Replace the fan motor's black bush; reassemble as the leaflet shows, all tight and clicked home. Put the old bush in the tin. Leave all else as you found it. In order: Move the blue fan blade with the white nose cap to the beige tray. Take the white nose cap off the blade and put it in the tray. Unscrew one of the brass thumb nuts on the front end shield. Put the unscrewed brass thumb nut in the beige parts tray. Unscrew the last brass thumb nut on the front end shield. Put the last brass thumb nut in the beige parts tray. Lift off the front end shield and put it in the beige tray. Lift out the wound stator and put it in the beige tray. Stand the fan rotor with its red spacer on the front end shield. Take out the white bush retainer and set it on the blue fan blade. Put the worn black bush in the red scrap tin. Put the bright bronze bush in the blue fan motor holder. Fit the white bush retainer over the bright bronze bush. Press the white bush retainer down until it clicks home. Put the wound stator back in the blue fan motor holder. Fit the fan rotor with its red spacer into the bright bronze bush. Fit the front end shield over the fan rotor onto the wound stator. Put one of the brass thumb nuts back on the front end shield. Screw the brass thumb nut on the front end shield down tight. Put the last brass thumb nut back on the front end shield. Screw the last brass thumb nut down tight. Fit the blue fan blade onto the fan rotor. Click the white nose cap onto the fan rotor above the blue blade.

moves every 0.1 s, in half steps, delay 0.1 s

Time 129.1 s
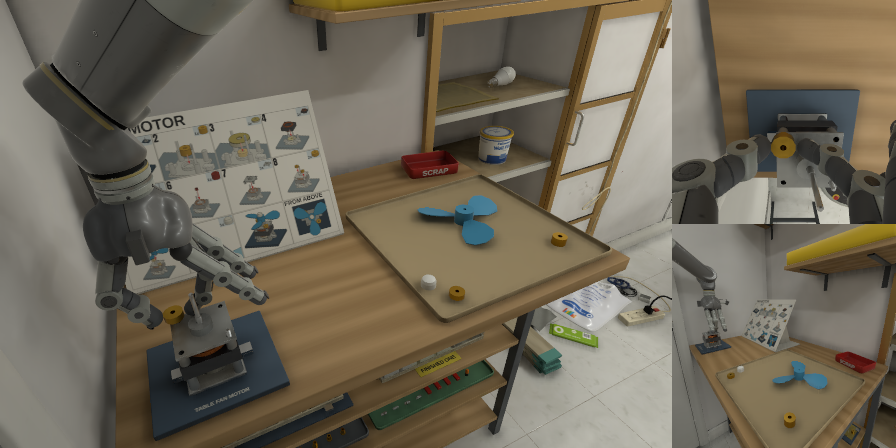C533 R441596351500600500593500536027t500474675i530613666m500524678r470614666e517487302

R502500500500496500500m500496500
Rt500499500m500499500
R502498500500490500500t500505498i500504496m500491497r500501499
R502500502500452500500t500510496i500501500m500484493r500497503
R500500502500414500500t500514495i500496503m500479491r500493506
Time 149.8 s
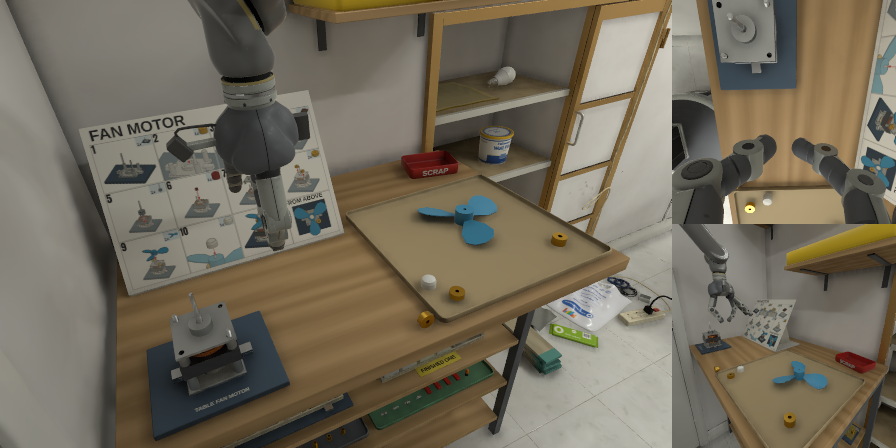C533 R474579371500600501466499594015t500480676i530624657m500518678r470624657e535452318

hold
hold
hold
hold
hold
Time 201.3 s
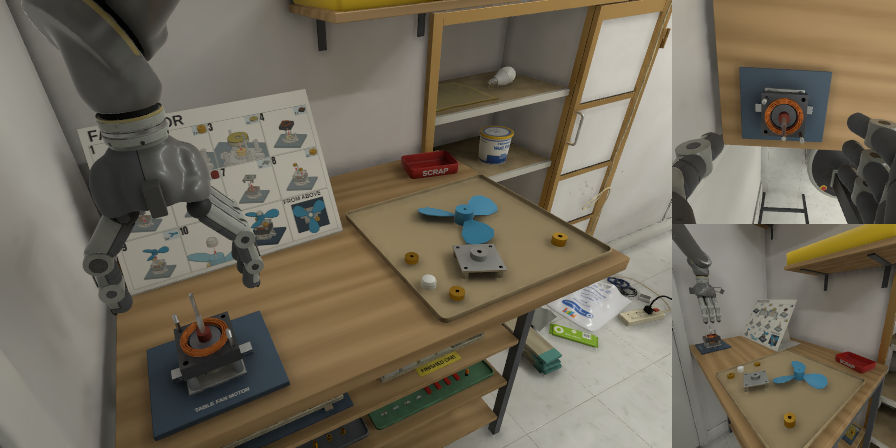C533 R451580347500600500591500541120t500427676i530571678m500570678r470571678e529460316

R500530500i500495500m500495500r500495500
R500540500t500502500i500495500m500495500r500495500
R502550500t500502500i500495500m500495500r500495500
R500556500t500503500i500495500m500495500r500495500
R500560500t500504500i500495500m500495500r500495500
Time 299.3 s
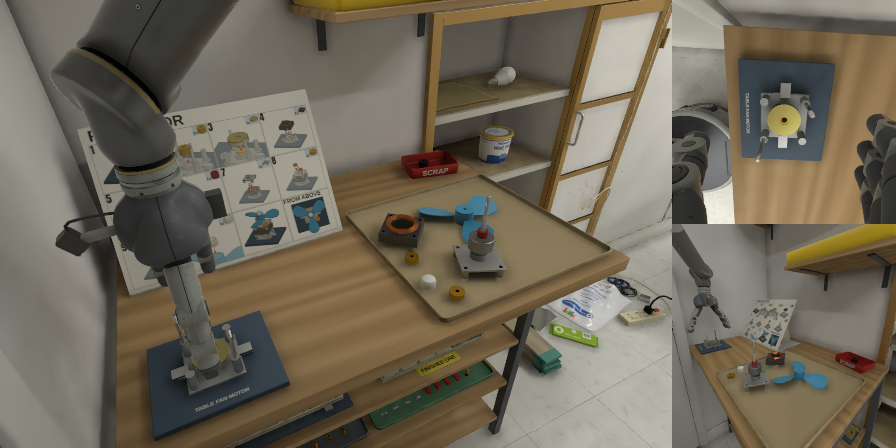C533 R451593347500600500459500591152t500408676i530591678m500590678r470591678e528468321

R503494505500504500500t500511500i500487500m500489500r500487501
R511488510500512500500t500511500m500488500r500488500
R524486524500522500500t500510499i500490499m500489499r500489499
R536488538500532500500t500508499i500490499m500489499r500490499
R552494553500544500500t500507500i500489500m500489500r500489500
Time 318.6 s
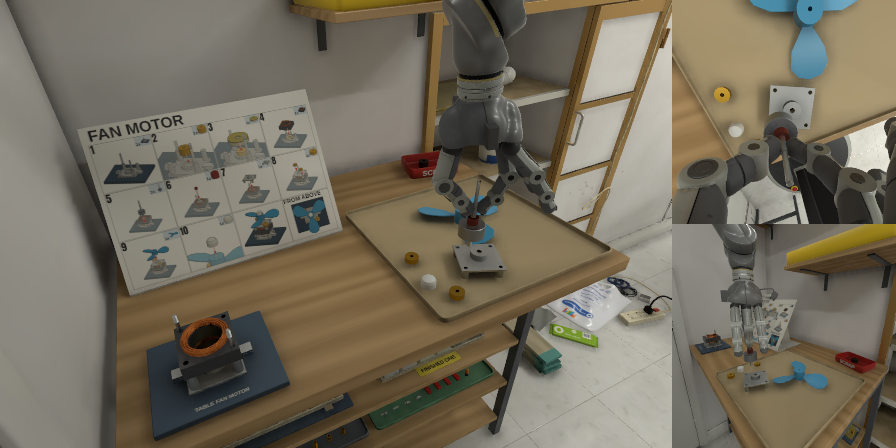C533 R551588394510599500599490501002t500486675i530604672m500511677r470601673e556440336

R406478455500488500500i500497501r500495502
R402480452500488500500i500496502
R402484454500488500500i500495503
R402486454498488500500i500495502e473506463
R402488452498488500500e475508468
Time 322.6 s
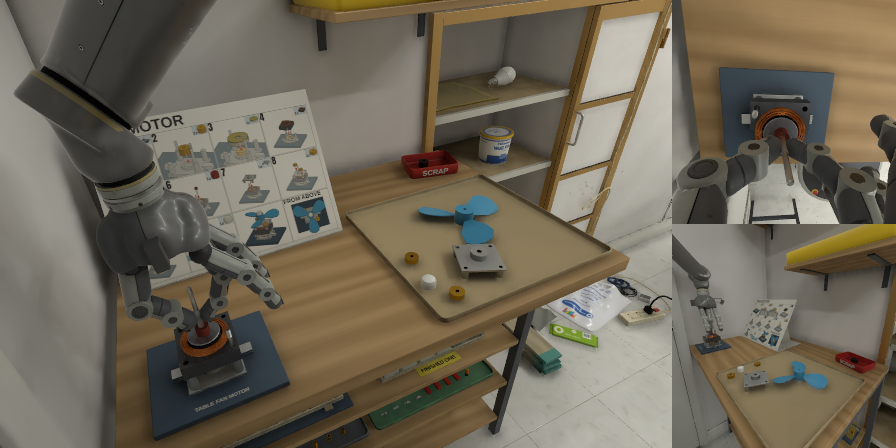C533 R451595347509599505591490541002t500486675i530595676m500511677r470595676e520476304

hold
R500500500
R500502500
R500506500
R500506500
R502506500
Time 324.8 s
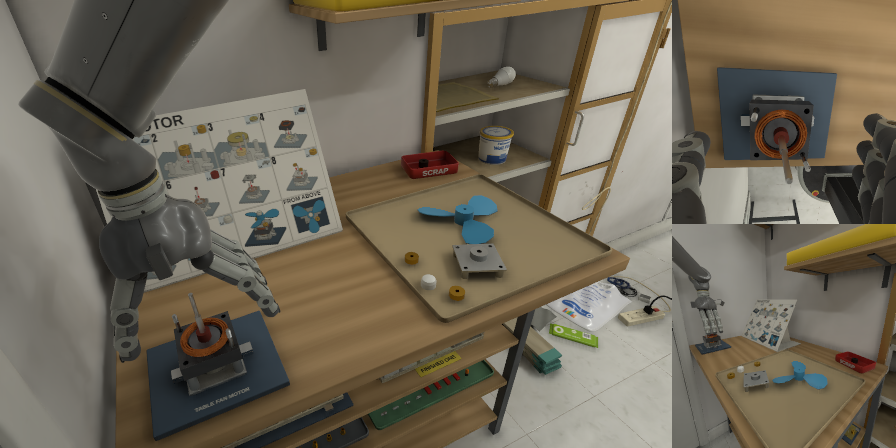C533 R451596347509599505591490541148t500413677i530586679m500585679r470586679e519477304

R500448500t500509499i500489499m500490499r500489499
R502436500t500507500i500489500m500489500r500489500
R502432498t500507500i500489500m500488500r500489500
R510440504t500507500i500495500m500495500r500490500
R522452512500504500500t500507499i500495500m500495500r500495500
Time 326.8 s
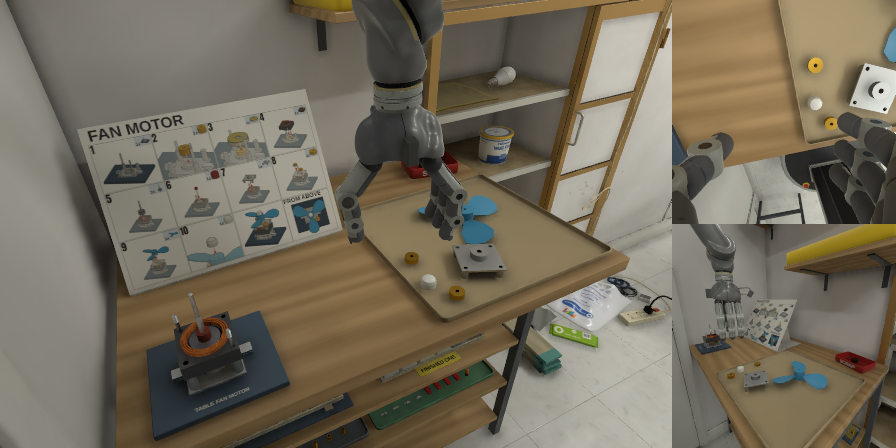C533 R525587382503600500599497513104t500436676i530562678m500563678r470562678e549440328

R594534545500510502500
R592538543500510502500
R588542543502512502500
R581544537502512502500
R568542531500508502500
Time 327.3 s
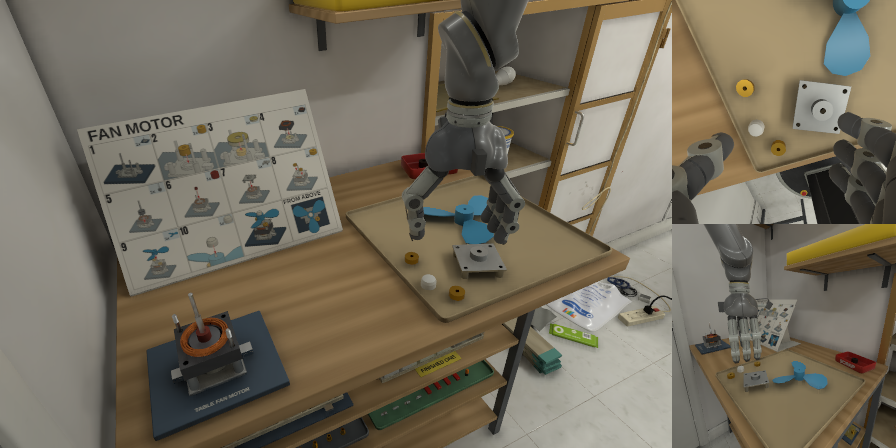C533 R549598393501600500600499503104t500436676i530562678m500563678r470562678e559444344

R555540525500506500500
R538536518500506500500
R523530510
R511522506502502502500
R504512503502502502500
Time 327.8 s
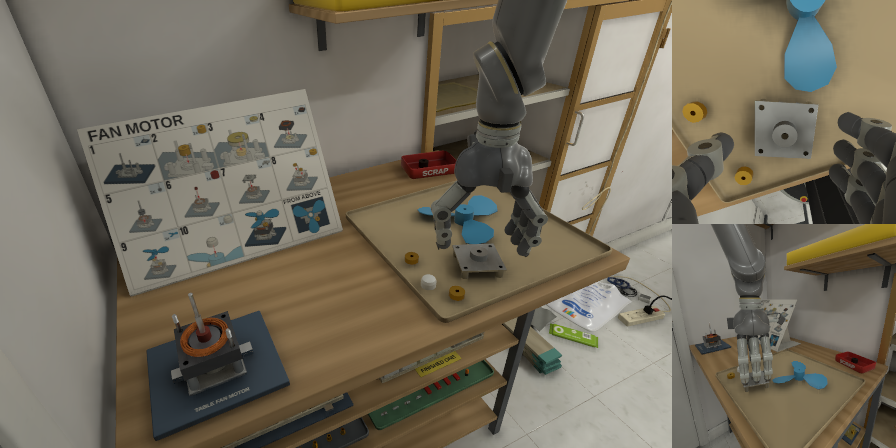C533 R559608398500600500600500499104t500436676i530562678m500563678r470562678e564450354

hold
hold
R500508500t500504500i500496500m500496500r500496500
R500518500t500505500i500495500m500495500r500495500
R500528500m500495500
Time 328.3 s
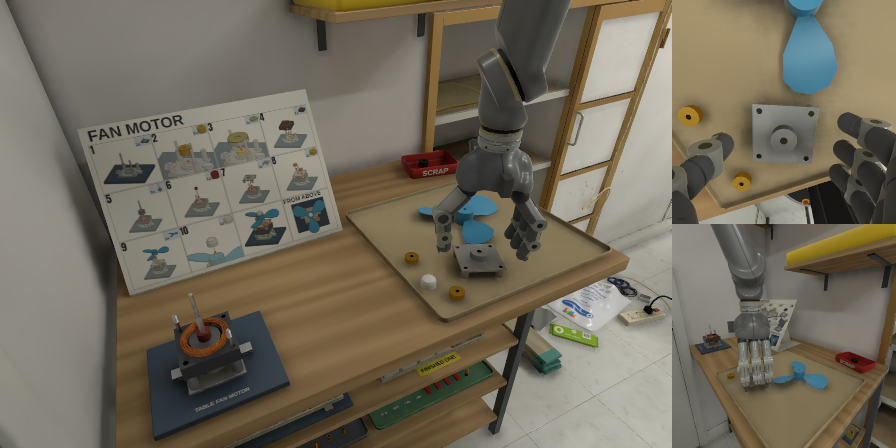C533 R559610398500600500600500498099t500438676i530560678m500560678r470560678e564452355

R500532500500502500500i500495500m500495500r500495500
R500528500t500502500i500495500m500495500r500495500
R502520498i500495500m500495500r500495500
R500510500t500503500i500495500m500495500r500495500
Rt500503500i500495500m500495500r500495500
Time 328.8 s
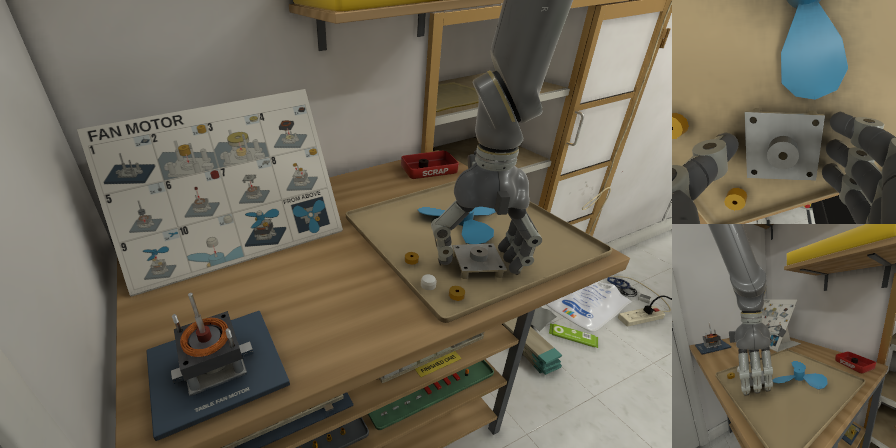C533 R559617398500600500600500497089t500441676i530553678m500553678r470553678e563457358

Rt500504500i500495500m500495500r500495500
Rt500504500i500495500m500495500r500495500
Rt500504500i500495500m500495500r500495500
Rt500505500i500495500m500495500r500495500
Rt500505500i500495500m500495500r500495500
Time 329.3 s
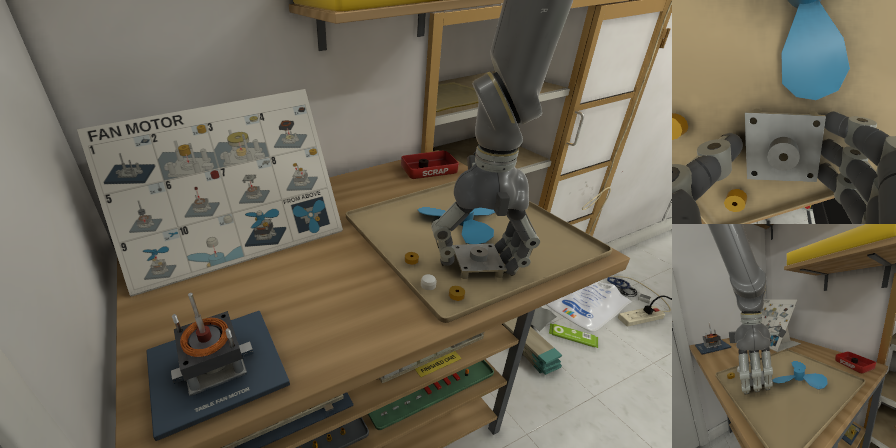C533 R559617398500600500600500497078t500446676i530547678m500547678r470547678e563457358

Rt500505500i500495500m500495500r500495500
Rt500505500i500495500m500495500r500495500
Rt500503500i500499500m500499500r500499500
Rt500509499i500497499m500497499r500497499
Rt500515498i500494499m500494499r500494499
Rt500516498i500493499m500493499r500493499
Rt500516498i500491499m500492499r500491499
R502498500m500491499
R502492500
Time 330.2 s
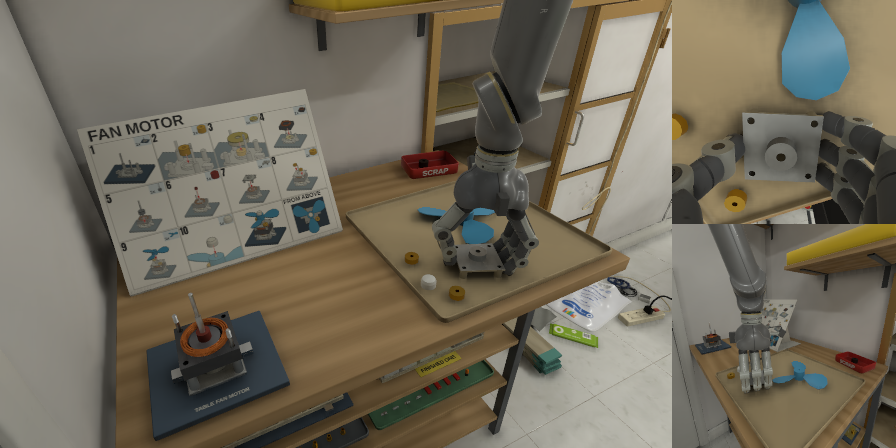C533 R559617398500600500600500497071t500449676i530543678m500544678r470544678e563457358

R498484500
R491474494500498500500
R482462489500494500500
R460454482500492500500
R442450472500492498500e473466451
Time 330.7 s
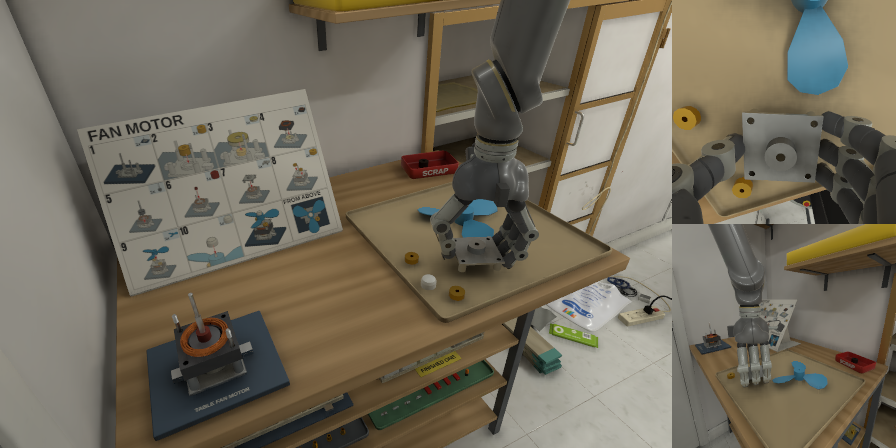C533 R556610396499600500600501500071t500449676i530543678m500543678r470543678e562450352

R427452464500492498500e466470444
R417456460498490500500e461474439
R413458460498490500500
R413462460500490500500
R410464457500488500500
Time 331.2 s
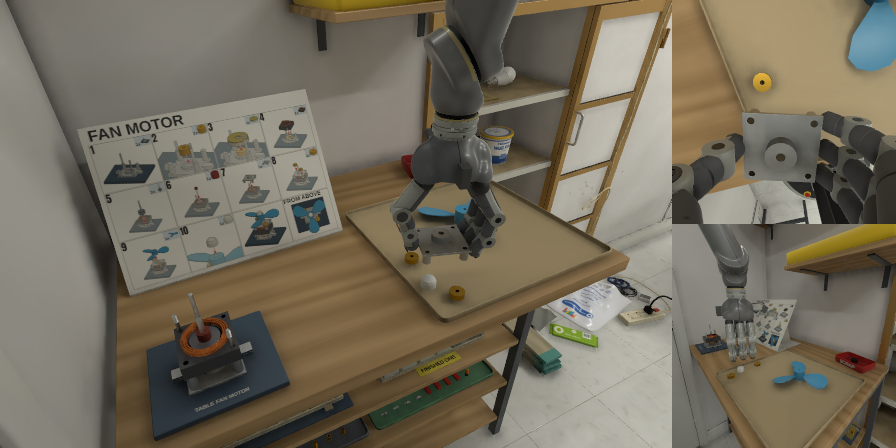C533 R534597386500600500600500509071t500449676i530543678m500543678r470543678e552444336

R410466457500488500500
R412470457500490500500
R410470457500490500500
R410472457500490500500
R410472457500490500500
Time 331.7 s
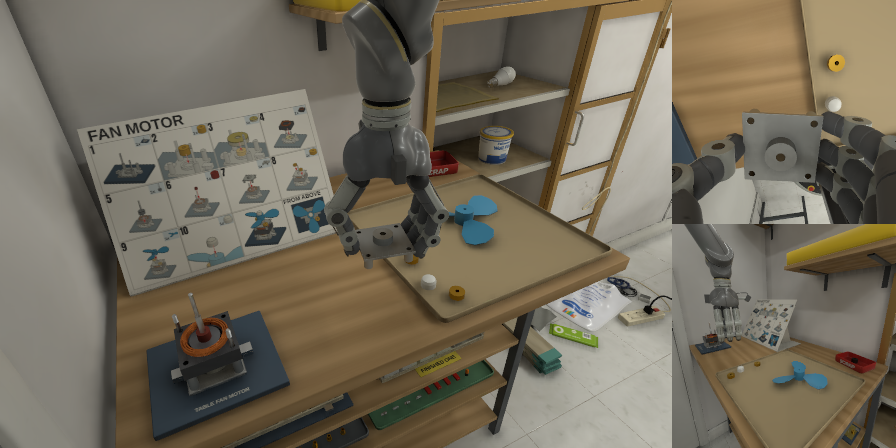C533 R509588375500600500598500519071t500449676i530543678m500543678r470543678e543443321

R408474457500490502500
R408476457500488502500
R410478455498488500500
R410478457500490500500
R408480457500490502500
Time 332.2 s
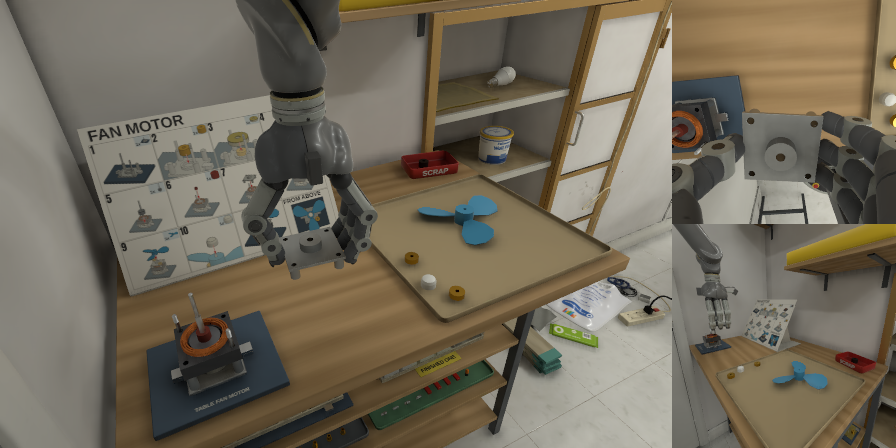C533 R483582363500600500596500529071t500449676i530543678m500543678r470543678e536447311

R408482455500490502500
R413486460500490500500
R419490463500490500500
R432494467500492502500
R444500473500494502500
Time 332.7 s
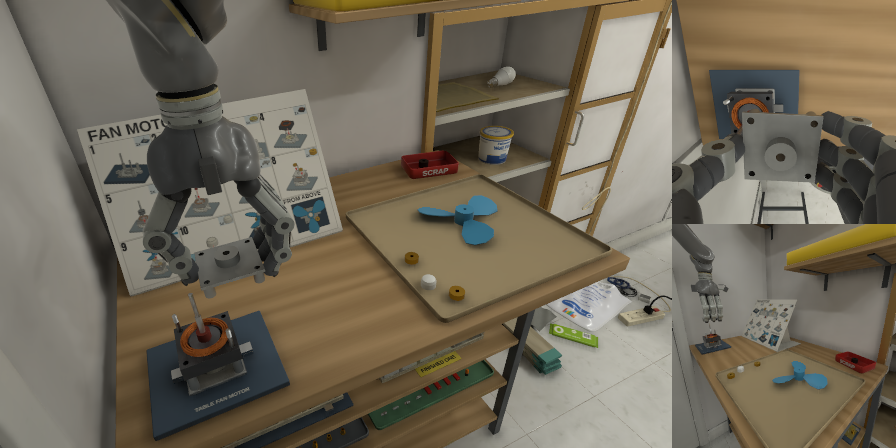C533 R459578352500600500592500538071t500449676i530543678m500543678r470543678e528456306

R460508482500496502500
R476518488
R488518496500498502500
R498512500
R502506500
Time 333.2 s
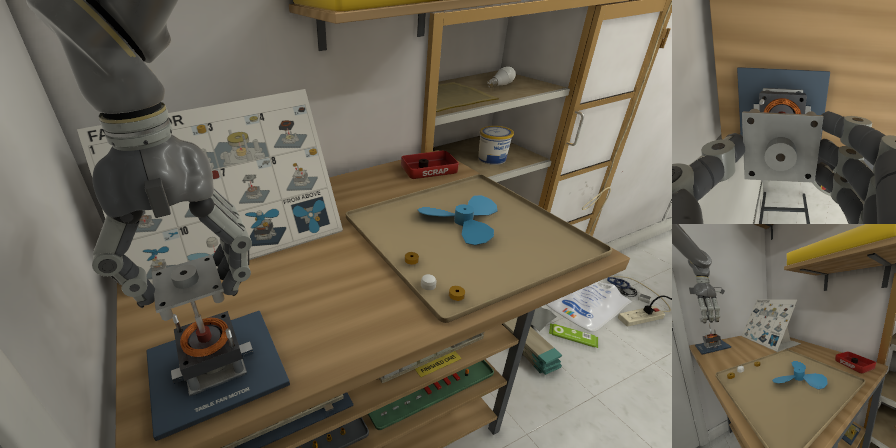C533 R451581348500600500591500541071t500449676i530543678m500543678r470543678e525462305

hold
hold
hold
R502504500
R500510500
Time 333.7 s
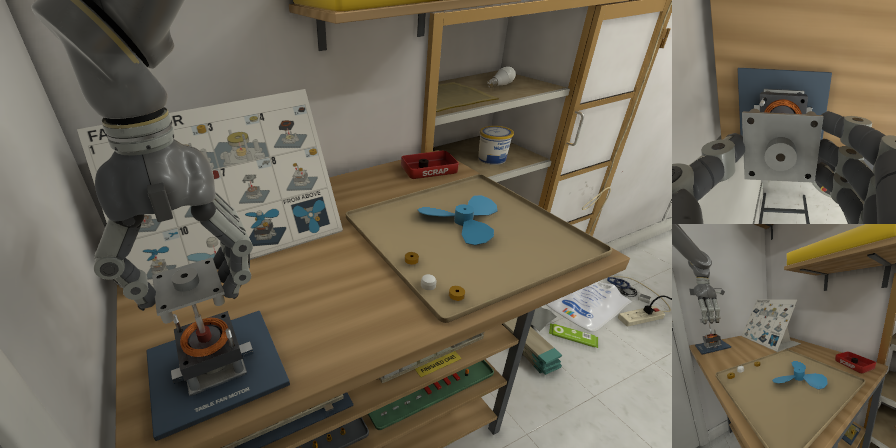C533 R451582348499600500591501541071t500449676i530543678m500543678r470543678e525462306

R500514498
R500512500
R500508500
R500506500
R500506500
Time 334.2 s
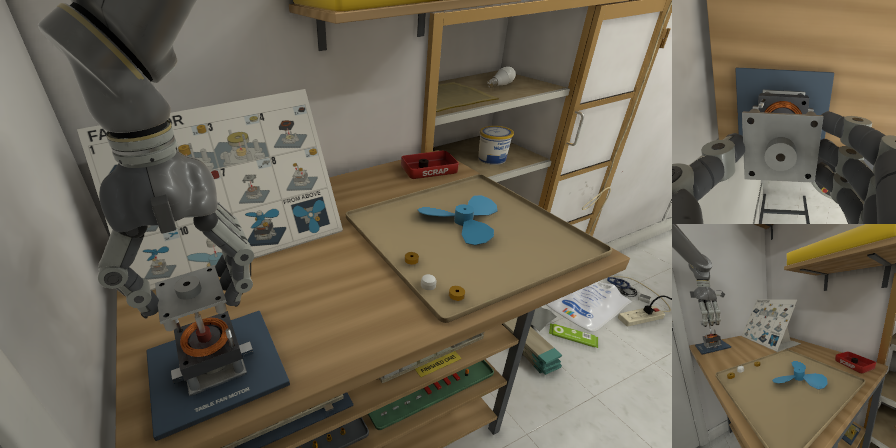C533 R451585348500600500591501541071t500449676i530543678m500543678r470543678e524464306

R502506500
R502504500
hold
hold
R500506500
R500514500
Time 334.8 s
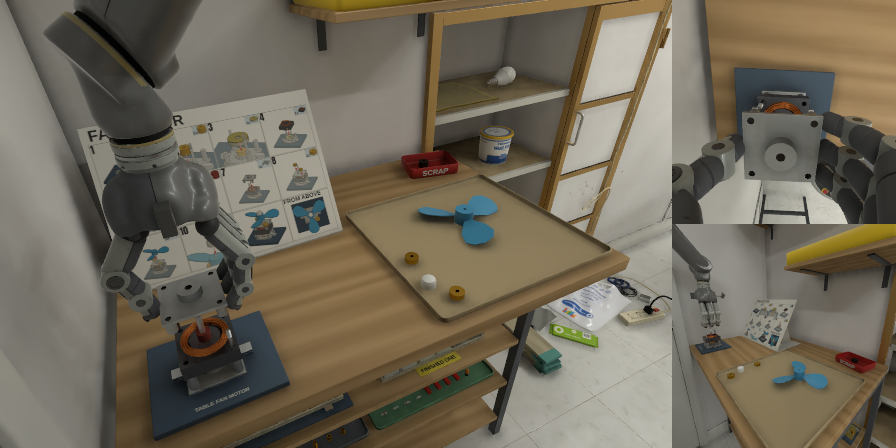C533 R451586348499600500591501541071t500449676i530543678m500543678r470543678e524465306

R500522500
R500524500
R502520500
R502516500
R500512500
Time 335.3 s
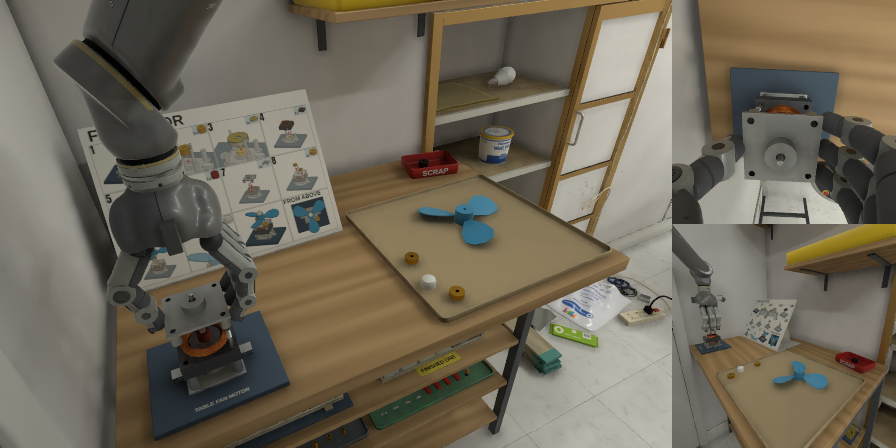C533 R451592348500600500591501541071t500449676i530543678m500543678r470543678e523469307

R500508500
R500504500
R502504500
hold
R500502500
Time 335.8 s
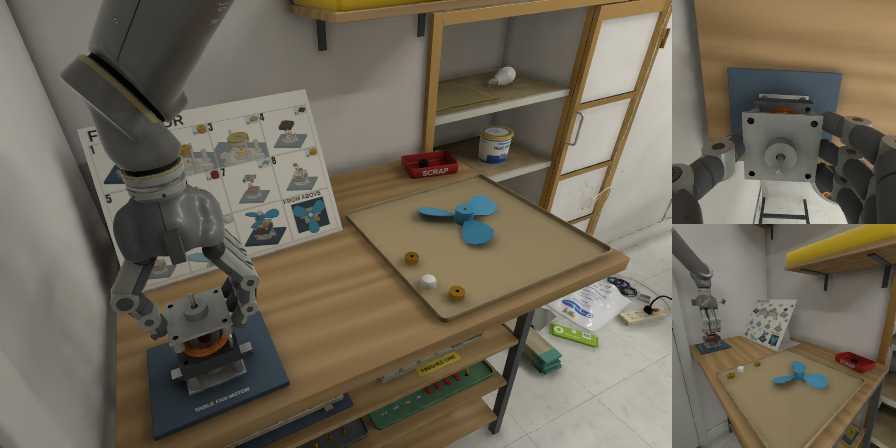C533 R451595348500600500591501541071t500449676i530543678m500543678r470543678e522470307

R500500500
hold
hold
R500504500
R500512500
R502520500
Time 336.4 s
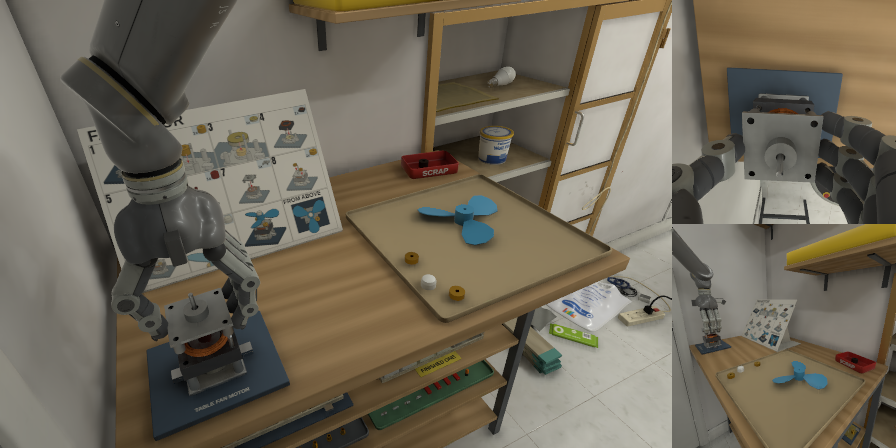C533 R451596348499600500591501541071t500449676i530543678m500543678r470543678e522471307

R502522500
R500518500
R500514500
R500510500
R500506500
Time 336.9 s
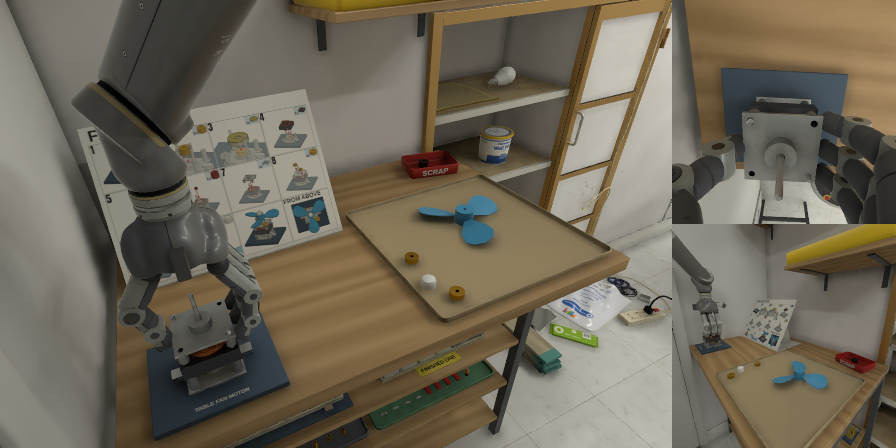C533 R451601348500600500591500541071t500449676i530543678m500543678r470543678e521474308

R500502500500500502500
hold
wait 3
Rt500513500i500496500m500494500r500496500
Rt500501504i500516503m500506503r500516503
Rt500479505i500552497m500527504r500552497
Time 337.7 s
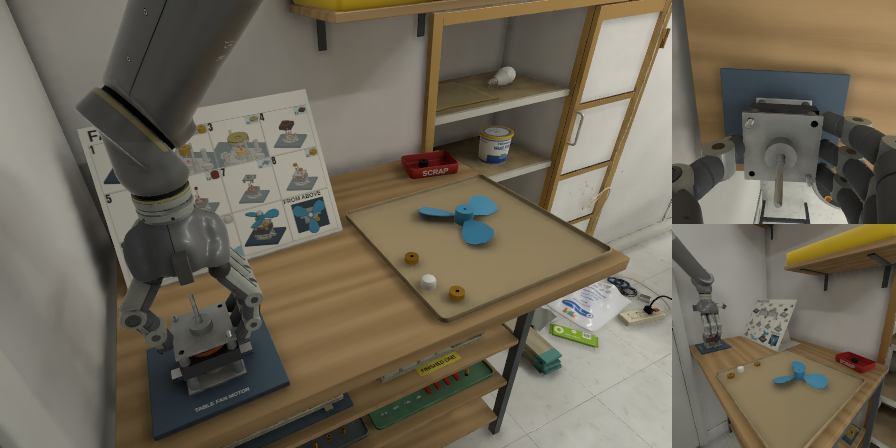C533 R451601348499600500591501541072t500450677i530545679m500545679r470546679e521474308

R502502500t500463501i500569486m500536501r500569486
Rt500459497i500563477m500538498r500563477
Rt500475496i500537480r500537480
Rt500487496i500517488m500513497r500517488
Rr500507494
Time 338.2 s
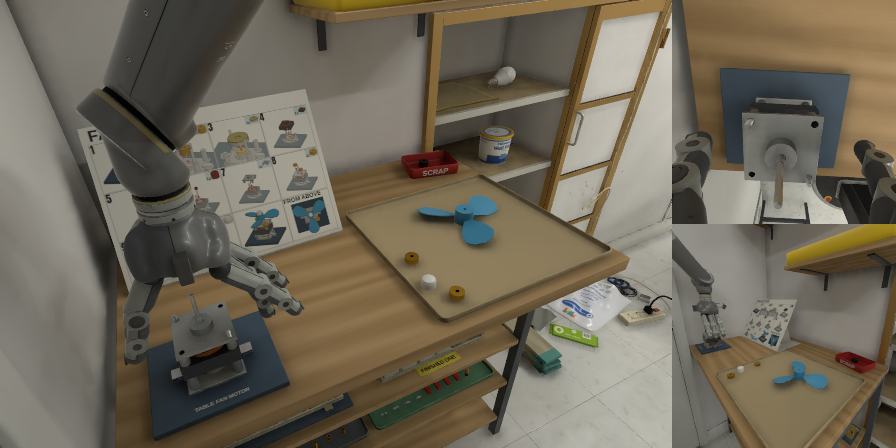C533 R451602348499600500591501541152t500411677i530622659m500588679r470623659e521474308

Rt500496498i500503498r500502498
R500494500t500506499m500493500
R500486500t500511500m500488500
R500472500t500512500m500489500
R502454500t500510499m500490499
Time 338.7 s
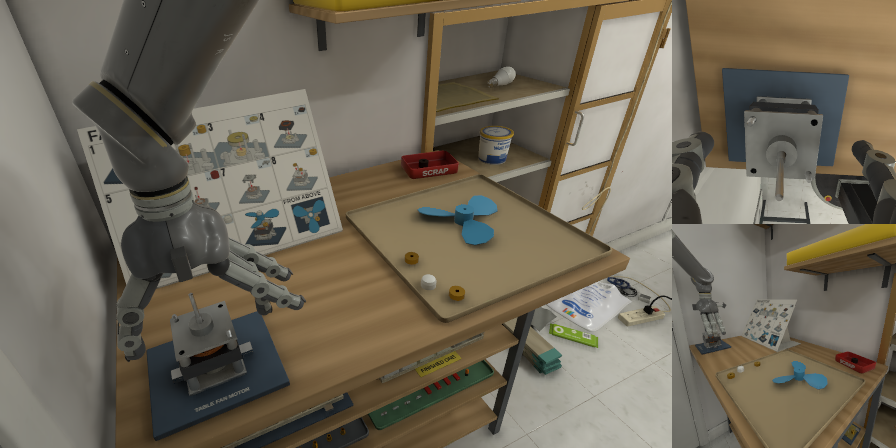C533 R451598348499600500591501541137t500419676i530625657m500579679r470622659e522472307

R504436503500496500500t500507499m500489499e516456503
R511426506500486498500t500506500m500489500
R527432519500478498500t500506500m500488500
R547444534500474500500t500507500m500487500
R565462549498470500500t500508500m500488500
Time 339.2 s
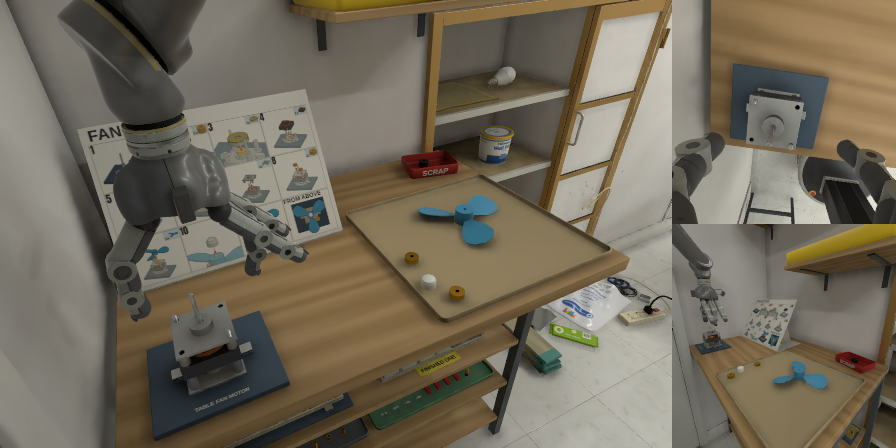C533 R457581352499600500584501554111t500428676i530625657m500562678r470622659e529457309

R578480557498466498500t500508500m500488500
R584496560500464498500t500508500m500488500
R586506560500464498500t500509500m500488500
R586512558500466498500t500509500m500488500
R584518558500466500500t500510500m500489500
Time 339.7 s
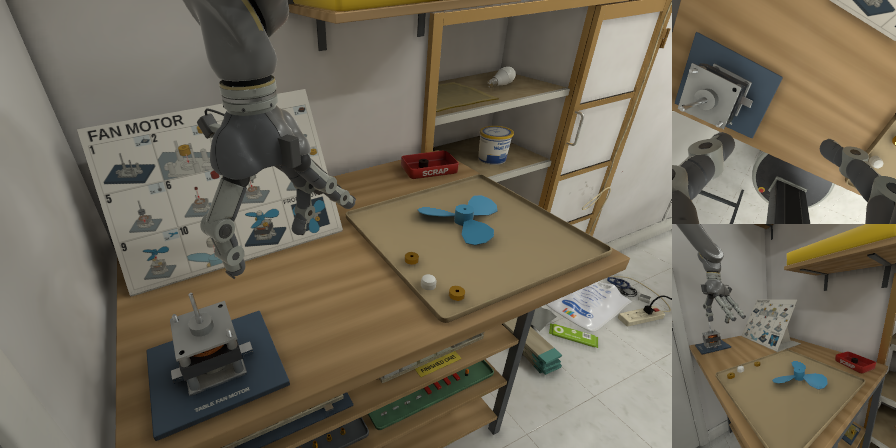C533 R480580368499600500561500579082t500439676i530625657m500545678r470622659e539447321

R582522560500466500500t500510500m500495500
R582528558500466498500t500510500m500496500
R582530558500466498500t500511500
R580534557500466500500t500511500
R580538557500466500500t500502500
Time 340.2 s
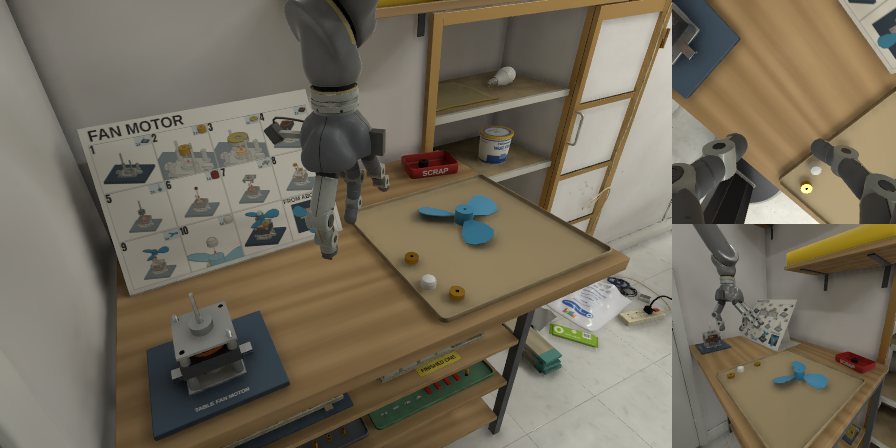C533 R503588384500600500531500595062t500453676i530625657m500538678r470622659e549446336

R578542555500466500500t500503499i500498501m500492499r500502498
R575544552500468500500t500504500i500500499m500499500r500503497
R573548550500468500500t500505500i500501499
R564548545500470500500t500505500i500502499
R553548537500474500500r500505496
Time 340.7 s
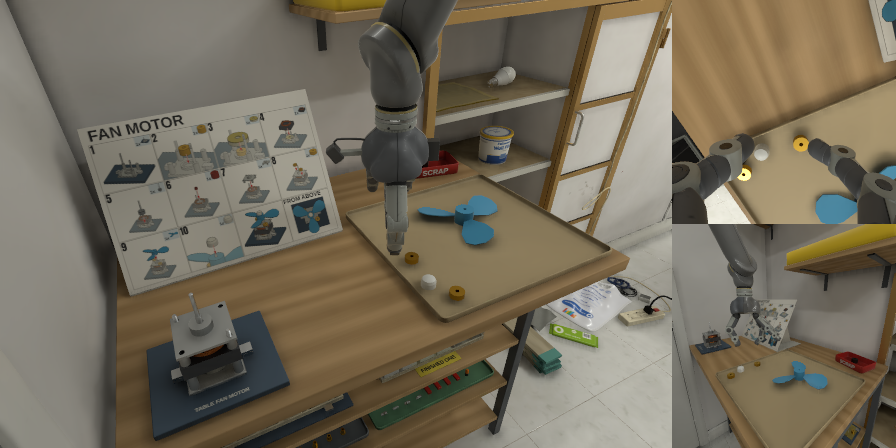C533 R523601398500600499499501600054t500458676i530625656m500536678r470621660e559452352

R538544526500478500500m500501500
R525538518502484500500
R515530510502488500500t500501500r500501499
R508520503500492500500
R502512502
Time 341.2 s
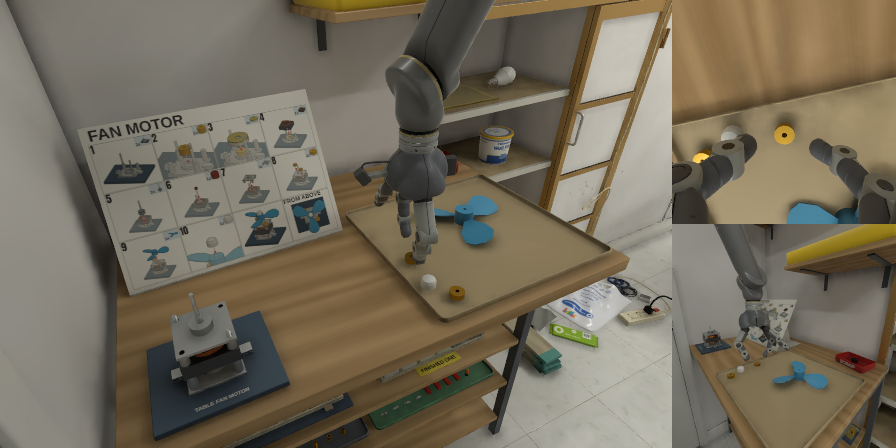C533 R530610402500600499484501599053t500460676i530625657m500537678r470625656e563459359

hold
hold
hold
R500506500t500505500m500495500
R500514500
R500520500t500505500m500495500
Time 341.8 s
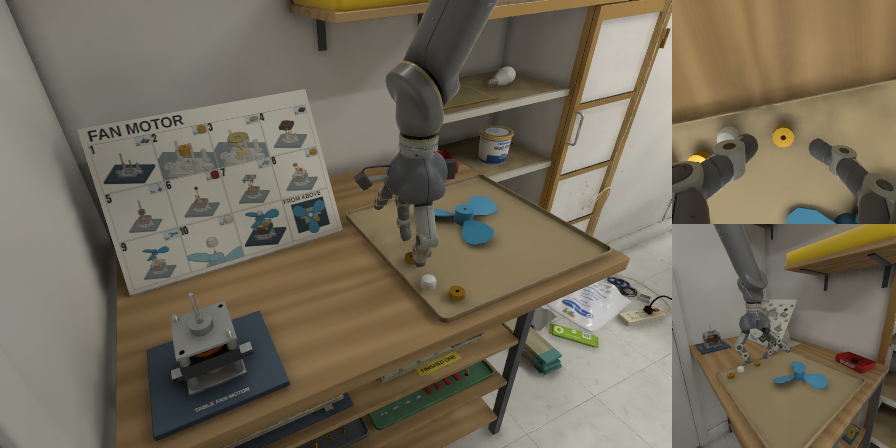C533 R530612402500600499484501599048t500463676i530625657m500534678r470625657e562461359

R500524500t500505500m500495500
R500522500t500505500m500495500
R500516500t500505500m500495500
R500508500t500505500m500495500
Rt500505500m500495500
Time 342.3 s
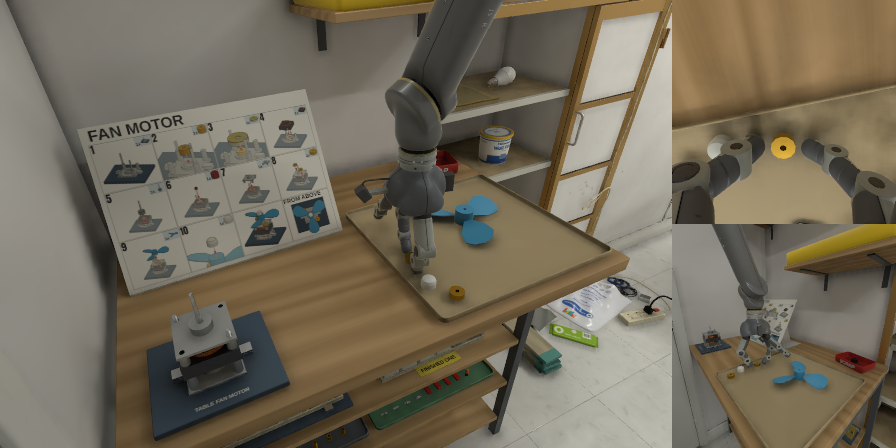C533 R529617402500600499484501599035t500469676i530625657m500527678r470625657e561464361

Rt500506500m500495500
Rt500506500m500495500
Rt500506499m500495500
Rt500506499m500495500
Rt500506499m500495500
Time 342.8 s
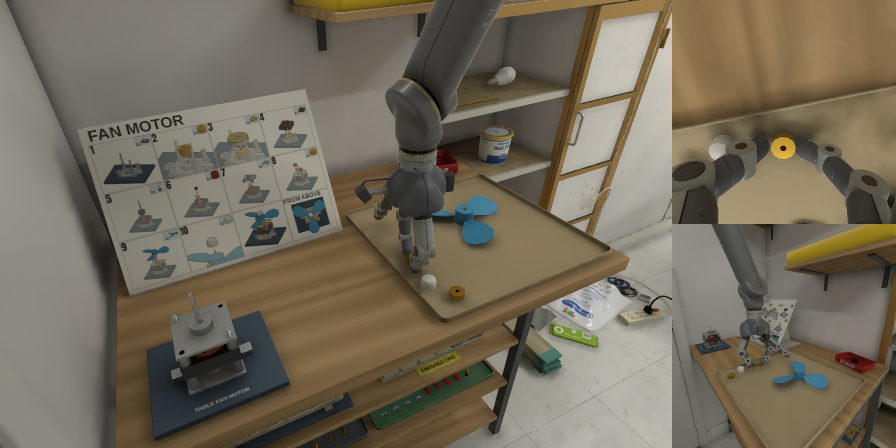C533 R529617402500600499484501599024t500473676i530625657m500521678r470625657e561464361

Rt500506500m500499500
Rt500504499i500499501m500494498r500498502
Rt500507497i500495504m500487495r500494505
Rt500511495i500492507m500481492r500493506
Rt500511496i500492507m500482493r500493506
